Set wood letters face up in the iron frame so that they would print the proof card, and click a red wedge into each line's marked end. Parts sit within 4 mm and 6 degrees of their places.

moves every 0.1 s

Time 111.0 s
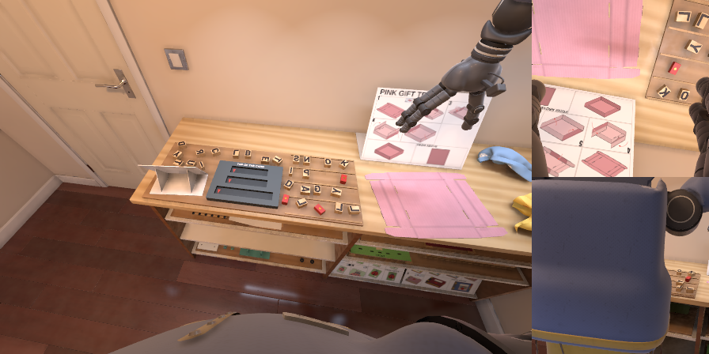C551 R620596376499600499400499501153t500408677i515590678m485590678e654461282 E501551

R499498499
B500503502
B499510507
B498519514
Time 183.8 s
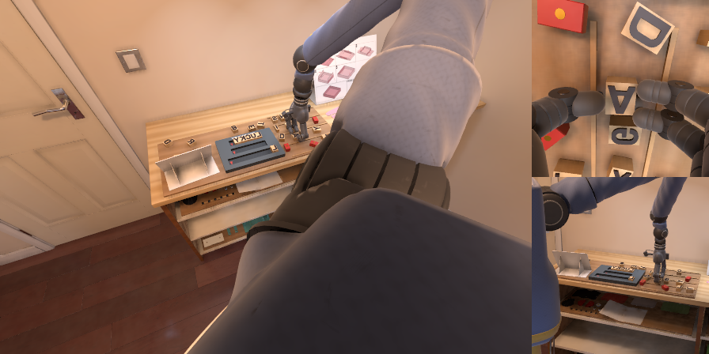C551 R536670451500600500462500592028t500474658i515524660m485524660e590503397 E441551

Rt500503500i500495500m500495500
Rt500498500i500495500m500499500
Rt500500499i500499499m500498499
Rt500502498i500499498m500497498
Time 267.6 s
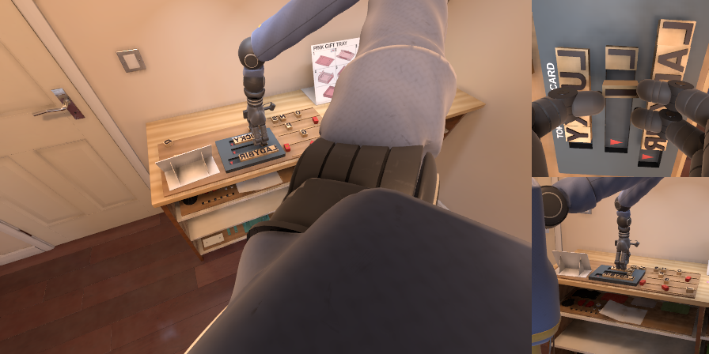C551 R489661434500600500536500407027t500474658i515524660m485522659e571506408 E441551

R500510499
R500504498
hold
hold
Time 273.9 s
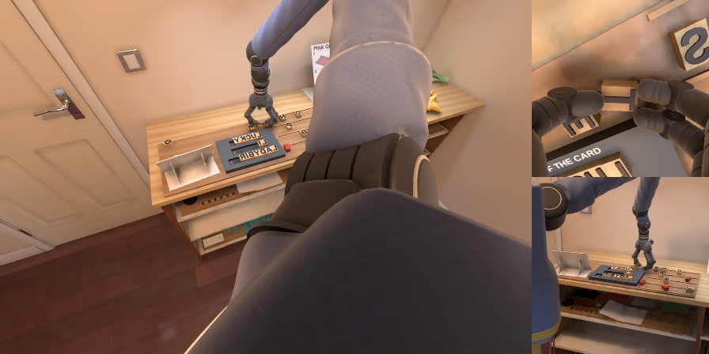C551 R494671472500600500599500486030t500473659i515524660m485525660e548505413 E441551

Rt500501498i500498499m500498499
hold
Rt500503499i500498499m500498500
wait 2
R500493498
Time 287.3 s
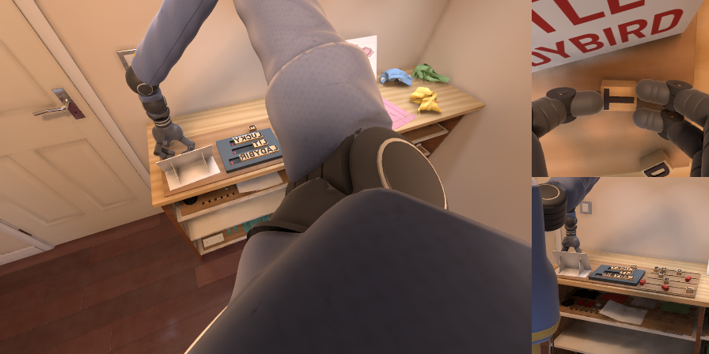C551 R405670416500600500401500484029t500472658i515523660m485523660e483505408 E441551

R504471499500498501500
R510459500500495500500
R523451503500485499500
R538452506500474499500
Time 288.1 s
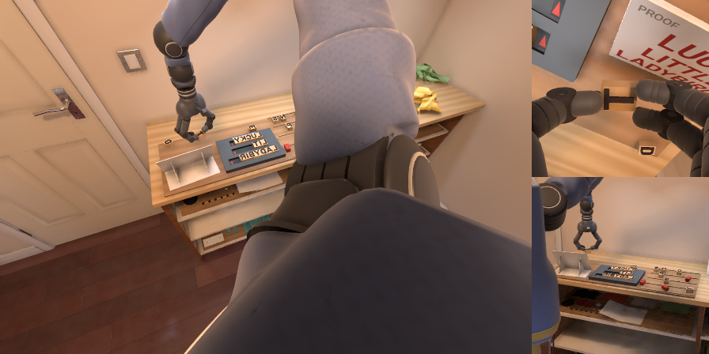C551 R436644422498600500438499422028t500472658i515523660m485523660e515483405 E441551

R561499510500459498500e537489495
R560500510501460499500e536488493
R559504510501460499500e533492494
R559512509501460498500e520492494
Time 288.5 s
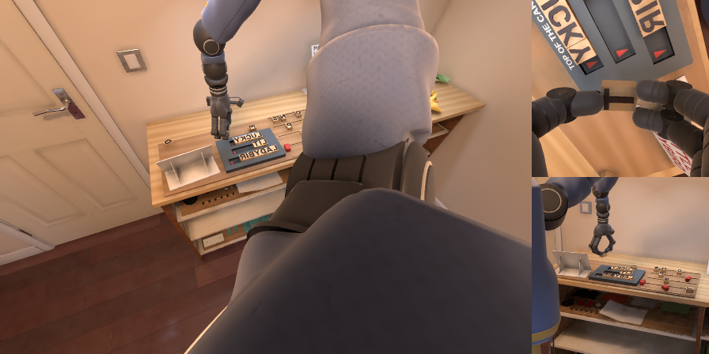C551 R461645427499600500493499400028t500472658i515523660m485523660e533477402 E441551

R556521508501463498500e511498498
R548529508501468499500e507507504
R535533506501476500500
R520533503500487499500
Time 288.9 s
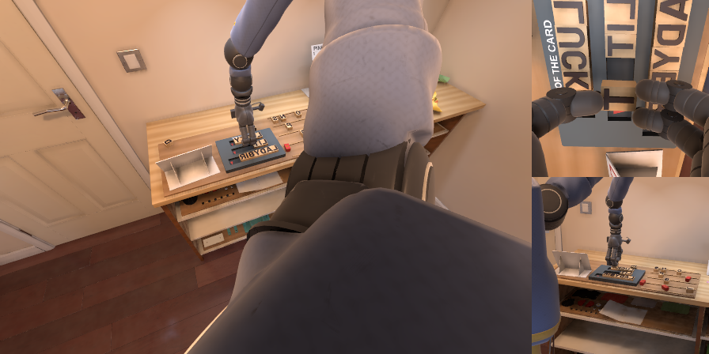C551 R479658430499600500535500406028t500472658i515523660m485523660e537479403 E441551

R508526500501495499500
R502516498
R500506498
R500501498
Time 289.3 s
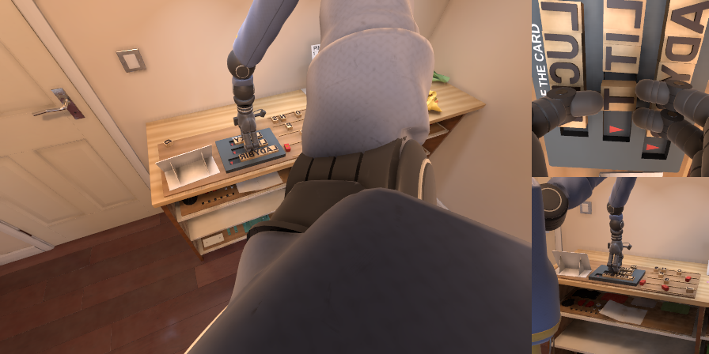C551 R480665430500600500537500407029t500472658i515523660m485523660e535485406 E441551

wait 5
R500498498
hold
R500498498
R500498498
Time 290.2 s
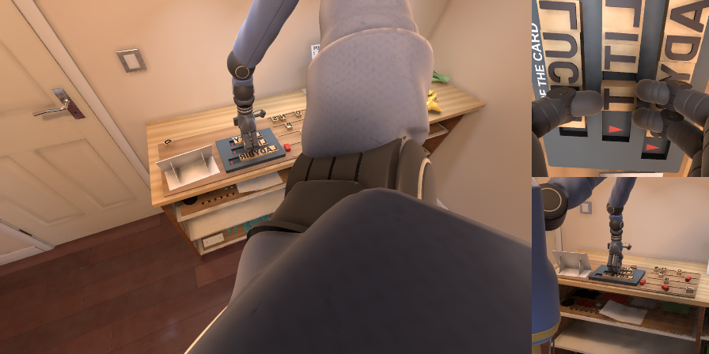C551 R480665430500600500537500407029t500472658i515523660m485523660e535485406 E441551

hold
hold
R501498500498500499500
R503497502497500497500
R504497502497501497500
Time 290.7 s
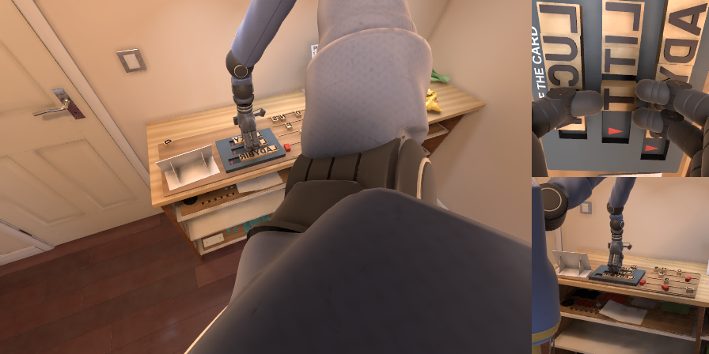C551 R481665430503600497536497407029t500472658i515523660m485523660e533485406 E441551

R504498501
R504500500
R503502499
R501503499
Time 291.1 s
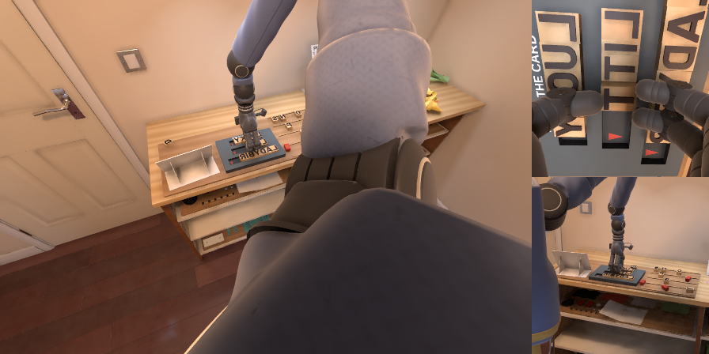C551 R482666431503600496536495407029t500472658i515523660m485523660e533485407 E441551

R500502499
R500501499
R501501499
R502501499
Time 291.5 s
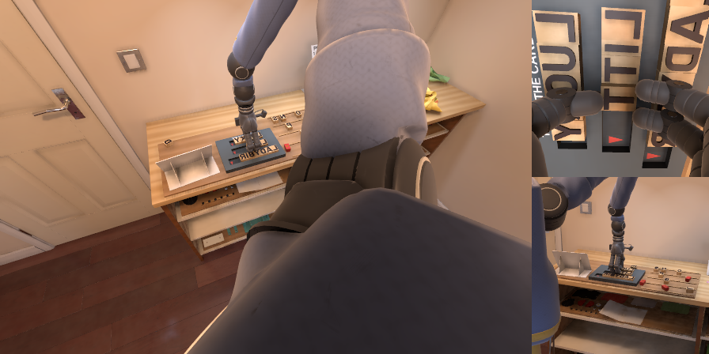C551 R482667431503600496536495407029t500472658i515523660m485523660e533487407 E441551

R501500499
hold
hold
Rt500502500i500499500m500498500
Rt500500501i500499500m500499500
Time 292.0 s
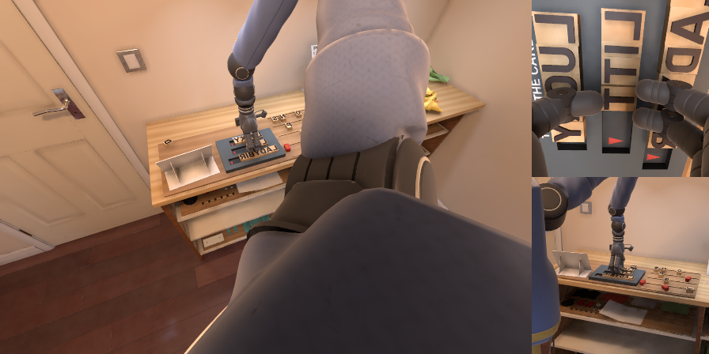C551 R482667431503600497536496407028t500473658i515523660m485524660e533487407 E441551

Rt500498500i500502500m500502500
Rt500496500i500503500m500503500
Rt500495500i500505500m500505500
hold
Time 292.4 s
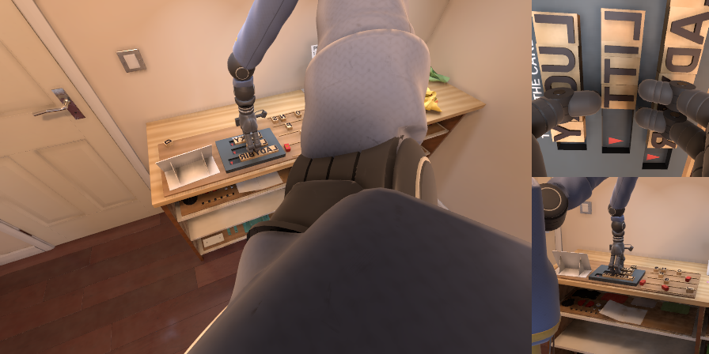C551 R482667431503600497536496407035t500470658i515527660m485527660e533487407 E441551

Rt500496501
Rt500496501
hold
Rt500496501
hold
R501498499
R501495499
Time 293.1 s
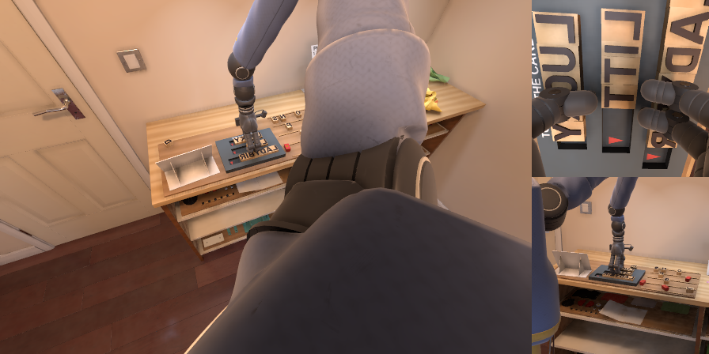C551 R482667431503600497536496407039t500467658i515528660m485528660e533487407 E441551

R502490499
R508484500500503500500t500501500i500501500m500501500e506491495
R518477502501507500500t500503500e518487491
R533478505502513500500t500504500e533490491
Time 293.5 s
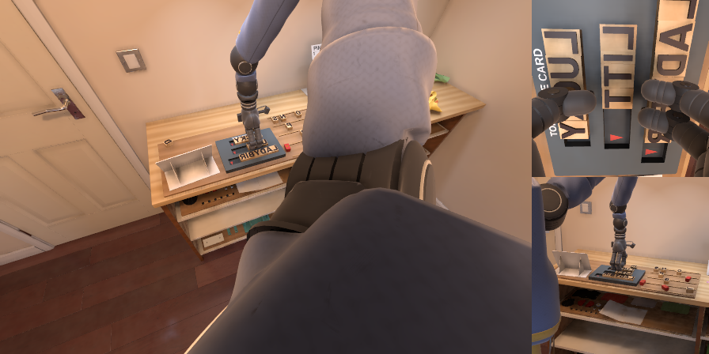C551 R485663431503600497533496406041t500466659i515529660m485529660e538482404 E441551

R548487509502519501500e544497492
R557495511501523501500e546502492
R561499512501525500500e544504491
R561498513502525500500e540502490
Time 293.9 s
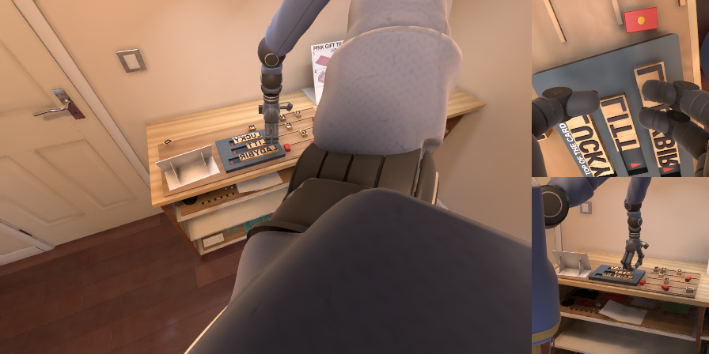C551 R508658437501600499499499400038t500469659i515529661m485529660e558480399 E441551

R561498512502525500500e536501489
R563498512501525500500e532501489
R563498512500525500500e529501489
R563498512500525500500e526502490
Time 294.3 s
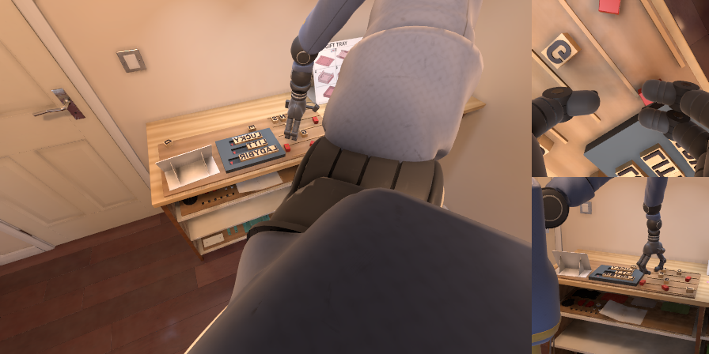C551 R535658442500600500463500407038t500469659i515529661m485529660e572478393 E441551

R562499512501525500500e523504492
R563499513501525499500
R562499512500525499500
R559502511500524500500
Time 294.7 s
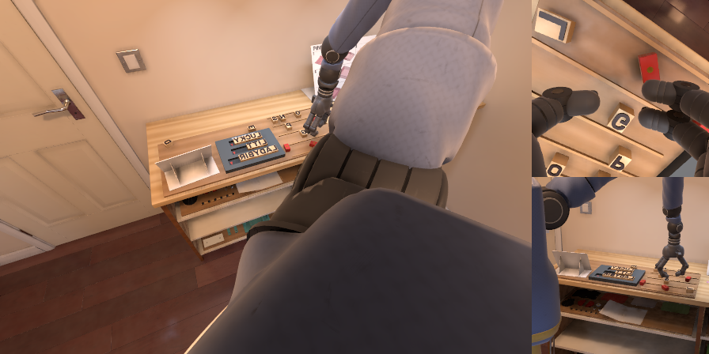C551 R561659448500600500432500427038t500469659i515529661m485529660e582478388 E441551

R557506511500523500500
R547509509500519499500
R532509506501513499500
R516507502501507499500
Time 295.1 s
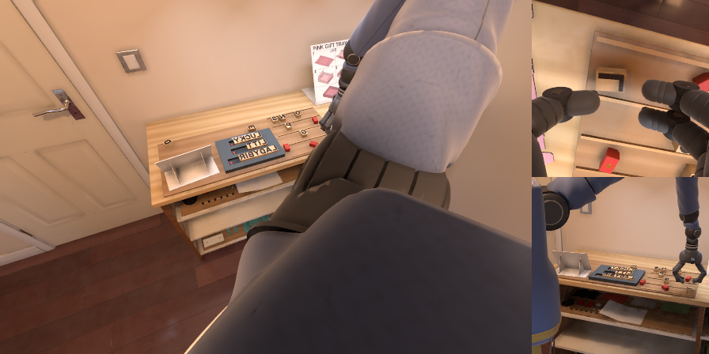C551 R580663452500600500414500449038t500469659i515529661m485529660e589483387 E441551

R507504499
hold
hold
hold
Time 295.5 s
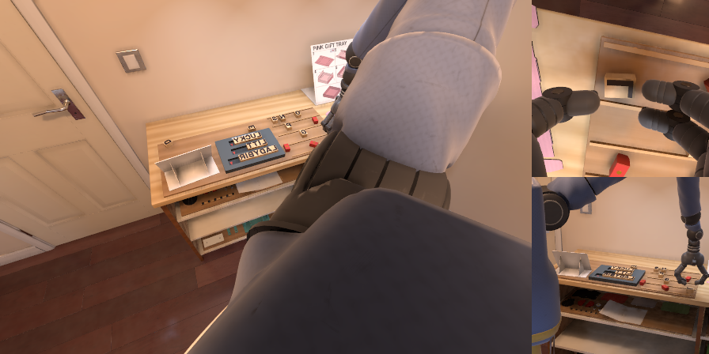C551 R582664453500600500413500451038t500469659i515529661m485529660e590484387 E441551

R500502499
R500506499500499501500
R501510499
R501512499500499500500
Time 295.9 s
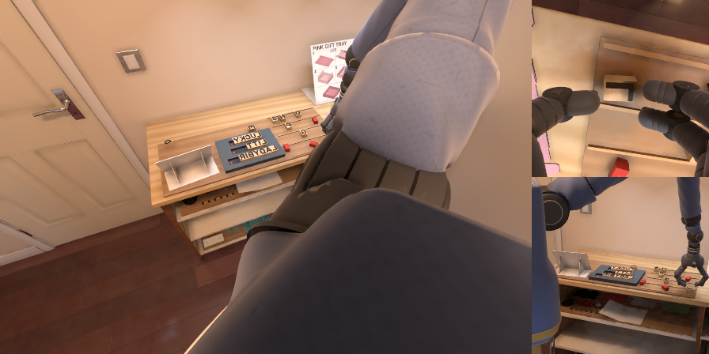C551 R582667453499600500413500450038t500469659i515529661m485529660e590487389 E441551

R500511498
R500507498
R500502499
hold
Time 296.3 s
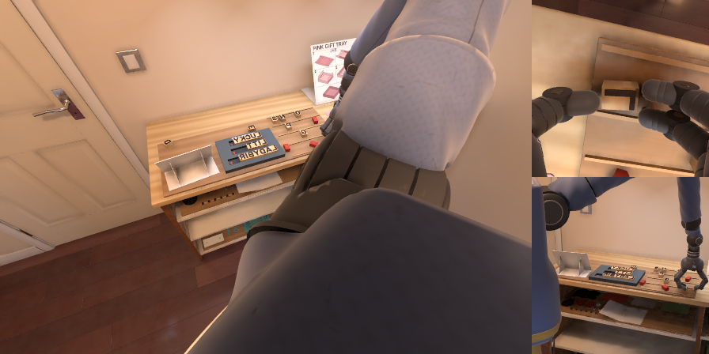C551 R582671453500600500414500450038t500469659i515529661m485529660e590490390 E441551

Rt500504500i500495500m500495500
Rt500505500
Ri500494500m500494500
Rt500503500i500495500m500494500
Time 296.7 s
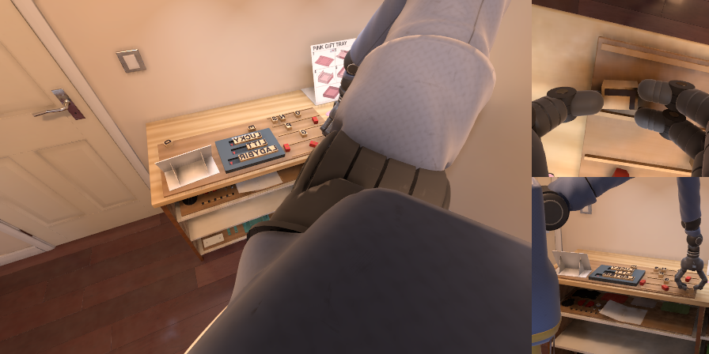C551 R582671453500600500414500450030t500473659i515525661m485525660e591490390 E441551

Rt500499499i500499499m500499499
Rt500501498i500498498m500499498
hold
Rt500503499i500497499m500498499
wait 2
